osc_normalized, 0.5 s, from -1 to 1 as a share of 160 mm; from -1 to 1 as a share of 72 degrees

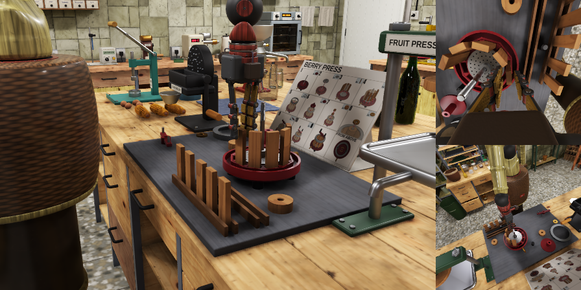R 460 -316 975, -1 1 -100, -100 1 1, 25. Base. Camera -98 -1048 1234, 53 79 -31, 83 -56 0

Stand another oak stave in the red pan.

[-0.003, -0.005, 0.143, -0.003, -0.004, 0.000, 0.62, 0.000, 0.000, 0.000]
